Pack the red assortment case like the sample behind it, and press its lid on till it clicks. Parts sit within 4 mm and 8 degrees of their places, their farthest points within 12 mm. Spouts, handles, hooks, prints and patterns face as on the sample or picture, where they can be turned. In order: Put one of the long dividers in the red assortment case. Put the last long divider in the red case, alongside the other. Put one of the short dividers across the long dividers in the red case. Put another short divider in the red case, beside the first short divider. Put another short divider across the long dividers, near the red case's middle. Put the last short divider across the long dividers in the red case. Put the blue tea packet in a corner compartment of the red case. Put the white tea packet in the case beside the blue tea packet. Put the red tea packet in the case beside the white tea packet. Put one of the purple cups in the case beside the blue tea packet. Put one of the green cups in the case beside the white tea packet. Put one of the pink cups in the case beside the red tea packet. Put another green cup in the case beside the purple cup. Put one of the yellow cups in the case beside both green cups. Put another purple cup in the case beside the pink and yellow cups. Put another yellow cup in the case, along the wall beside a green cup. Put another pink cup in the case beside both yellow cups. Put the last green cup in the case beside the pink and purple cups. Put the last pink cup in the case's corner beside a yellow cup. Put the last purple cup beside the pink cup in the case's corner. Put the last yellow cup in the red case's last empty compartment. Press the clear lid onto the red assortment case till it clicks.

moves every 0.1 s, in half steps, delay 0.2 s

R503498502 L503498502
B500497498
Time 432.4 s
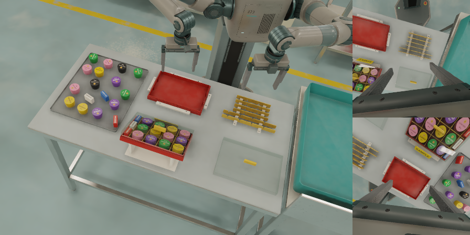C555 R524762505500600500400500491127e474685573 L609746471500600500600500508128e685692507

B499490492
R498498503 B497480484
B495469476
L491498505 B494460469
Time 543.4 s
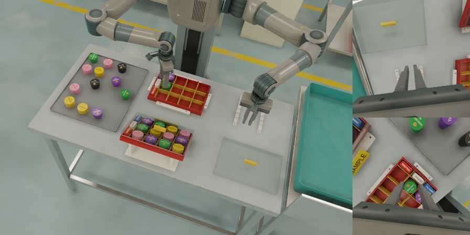C555 R508803521500600500473500596052e428738551 L608795460499600500405500531017e669720518

R330498485500524500500
R327498483500524500500
R327498483499524502500e421492593
R324498483499524502500
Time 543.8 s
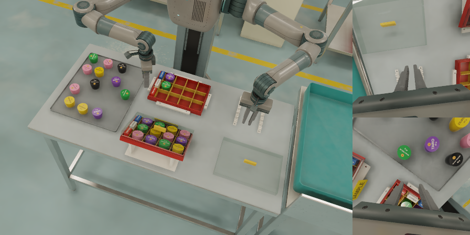C555 R483803518501600500485500599052e411738565 L607795460500600500405500531017e669720518

R324498483500524503500
R325498484499524502500
R325498484499524502500
R327500483499524502500
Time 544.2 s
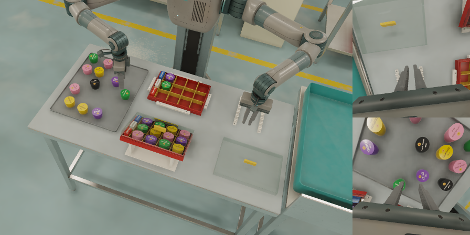C555 R453803515501600500499500600052e398737581 L608795460500600500405500531017e669721519

R329498482499524502500
R341502484500522503500e486496527
R356506487500520503500e492498517
R382512490499516502500e495498509
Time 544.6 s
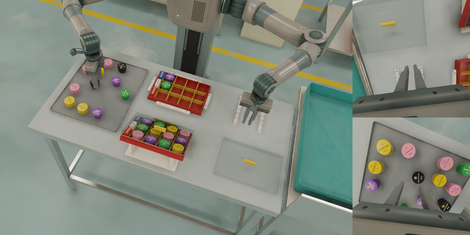C555 R421803511501600500515500599052e392737593 L607795460500600500405500531017e669721519

R409516493499512502500e499504502
R441514495499508502500e502506494
R467508497
R484502498
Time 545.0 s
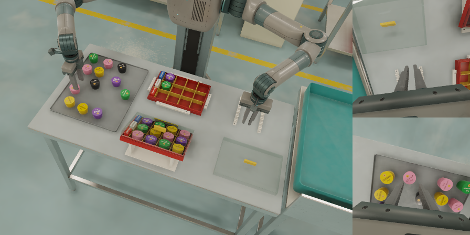C555 R402804510501600500523500597052e391737594 L607795460500600500405500531017e669721518

hold
hold
hold
hold
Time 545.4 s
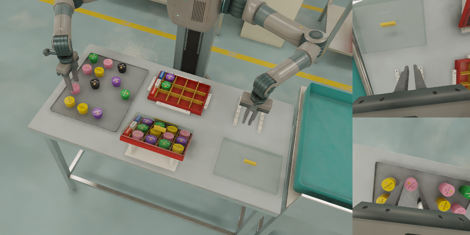C555 R398806509500600500525500597052e391737594 L607795460500600500405500531017e669721519

hold
hold
R503498502
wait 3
R500510500500500500503
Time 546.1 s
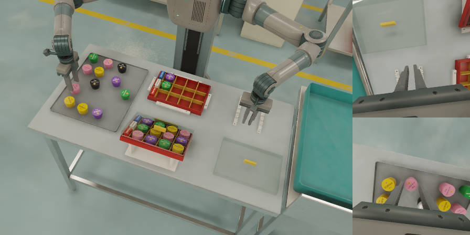C555 R398806509500600500525500597052e391737594 L607795460500600500405500531017e669721519

R500520500
R499526502
R499522502
hold
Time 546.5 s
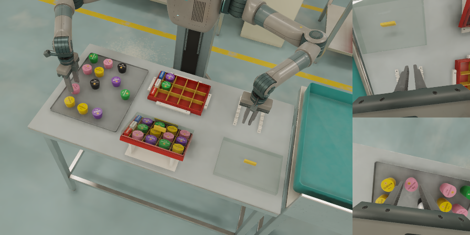C555 R398808509500600500525500597055e391738594 L607795460500600500405500531017e669721519

R502504501
hold
hold
R500498503500500500497
R500498503500500500496
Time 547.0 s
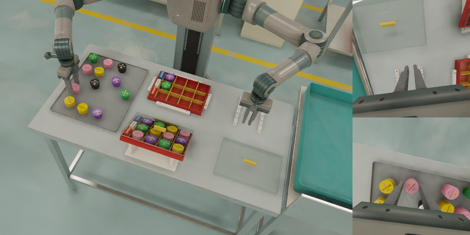C555 R398810509500600500525500597055e391739594 L607795460500600500405500531017e669721519

R500498503500500500497
hold
R500498503500500500497
hold
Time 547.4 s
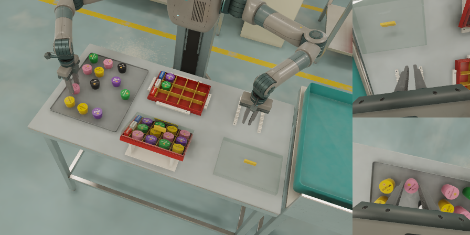C555 R398810509500600500525500597049e391739594 L607795460500600500405500531017e669721519

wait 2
R500494500500500500497
R502486501500500500496
R504468501500500500508
R512442501500498500500
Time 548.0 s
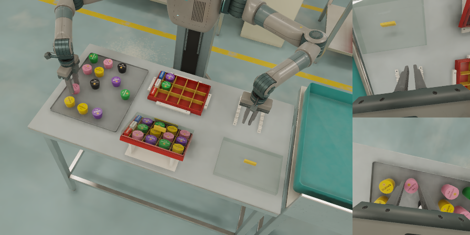C555 R398810509500600500525500597046e391739594 L607795460500600500405500531017e669721519

R532424502500494500500
R562420502500488500500
R598434500500482500500
R631454500500478500500
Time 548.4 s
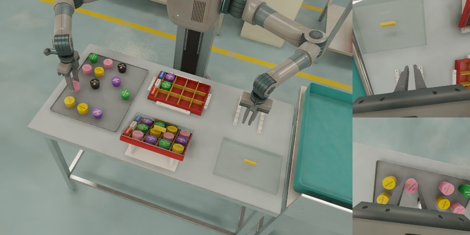C555 R400803509500600500524500597045e391736594 L607795460500600500405500531017e669721519

R654474500500476500500
R664488500500476500500
R667496500501476498500
R667498500501476498500e544494430
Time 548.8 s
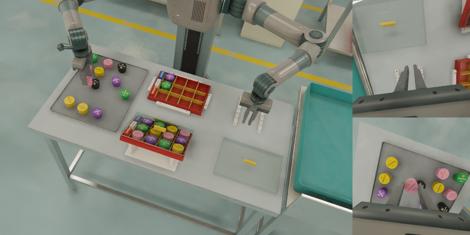C555 R419794508499600500513500599046e393733589 L607795460500600500405500531017e669721519

R668498501500476497500
R668498501500476497500
R668500501500476497500
R666498501501474498500
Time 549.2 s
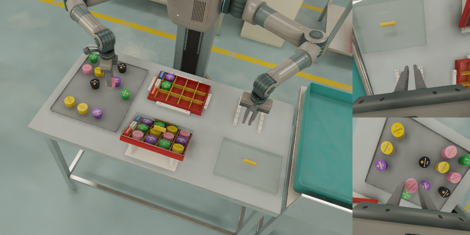C555 R447793508499600500498500600046e400732578 L607795460500600500405500531017e669720518

R664498500500474500500
R663500502500476500500
R653508501498476499500
R637518502500478497500
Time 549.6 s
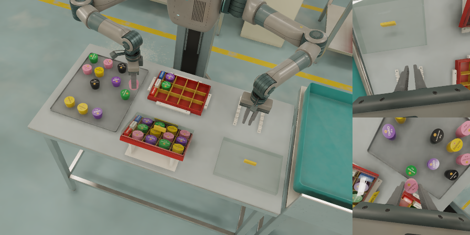C555 R476793507499600500484500599046e412732564 L608795460500600500405500531017e669720518

R613526501500482497500
R584532502500488497500
R556532503
R532528502500496500500
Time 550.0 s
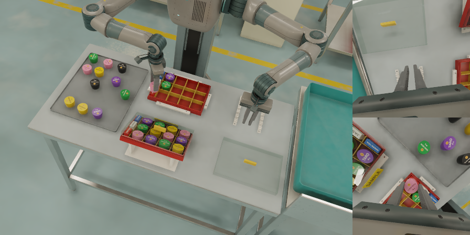C555 R500796507500600500471500596046e427733551 L608795460500600500405500531017e669720518

R516520502e515506491
R506512502
R502504501498500499500
hold
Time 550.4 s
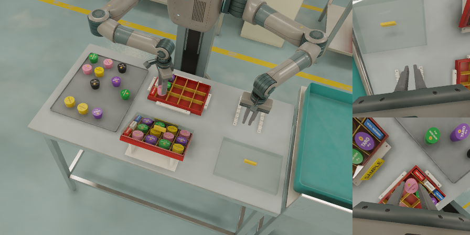C555 R508801507500600500468500595046e433736547 L608795460500600500405500531017e669720518

R498498503
hold
hold
hold
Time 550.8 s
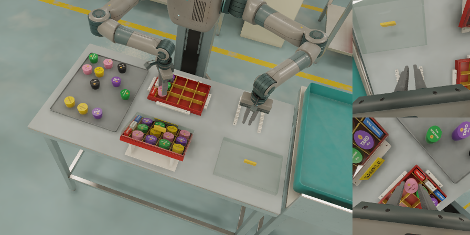C555 R508802507500600500468500595046e433736547 L608795460500600500405500531017e669720518

hold
hold
R498498503
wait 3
R498508503
R498518503
R498534503
R499540502
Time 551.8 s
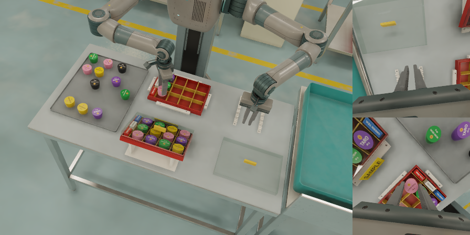C555 R508802507500600500468500595046e433736548 L608795460500600500405500531017e669720518

R500536503
R500524503
hold
hold
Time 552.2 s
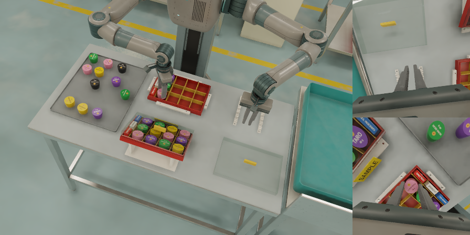C555 R508809507500600500468500595046e433740548 L608795460500600500405500531017e669720518

hold
hold
R499500502500500500510
R499500502500500500506
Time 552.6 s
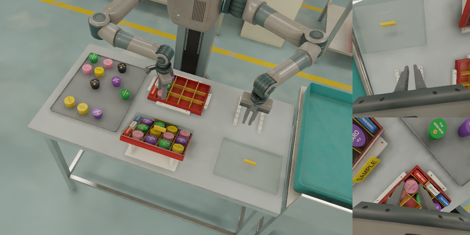C555 R508810507500600500468500595046e433741548 L608795460500600500405500531017e669720518

hold
hold
R499492504
R499484504
R496470502
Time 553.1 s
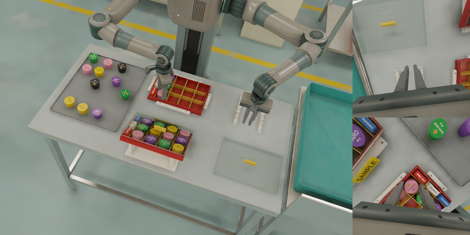C555 R508811507500600500468500595052e433741548 L608795460500600500405500531017e669720518

R489456501500498500500
R467456500500496500500
R436466498500490500500
R400482496500486500500
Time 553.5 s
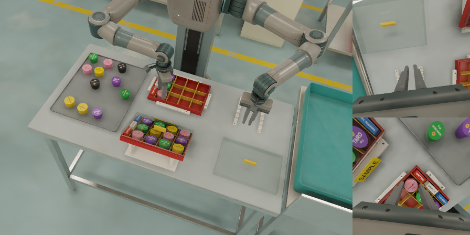C555 R507807507500600500468500595052e432739548 L608795460500600500405500531017e669720518

R366492493500484500500
R351496494500482500500
R348498494500482500500
R364502494499482502500
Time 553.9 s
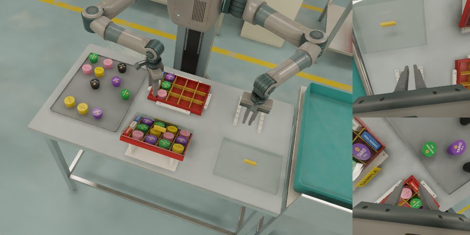C555 R493803506500600500461500592052e423736555 L608795460499600500405500531017e669720518

R385506495499486502500
R414510497499490502500
R440514499
R464512500
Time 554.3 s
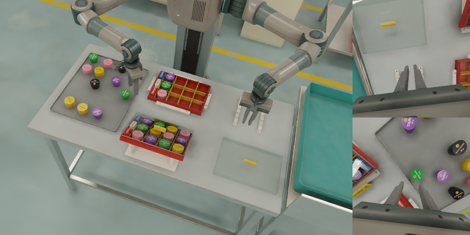C555 R470803505500600500452500588052e410737566 L607795460500600500405500531017e669720519

R482508501
hold
hold
R499500502
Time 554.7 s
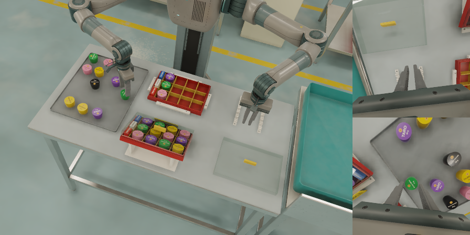C555 R462805504500600500450500587052e407738570 L608795460500600500405500531017e669720519

hold
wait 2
R500510503500500500503
R500520503
R499526502
